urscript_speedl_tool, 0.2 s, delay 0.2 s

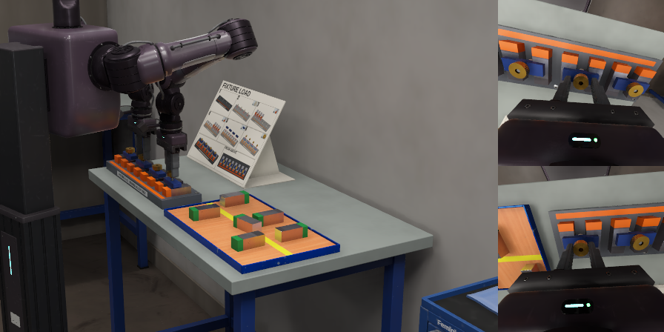R -227 670 2238, 0 100 1, -51 0 86, 29. L -341 673 2441, 0 100 0, -58 0 82, 39. Base. Camera 744, 0 28 96, 100 0 0

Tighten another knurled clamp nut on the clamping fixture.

speedl(in_tool([0.001, 0.000, 0.005, 0.00, 0.00, 0.00]), a=5) # right
rq_move(211) # right
speedl(in_tool([0.000, 0.000, 0.000, 0.00, 0.00, 0.00]), a=5) # left
rq_move(165) # left
set_base([0.000, 0.000, 0.00])
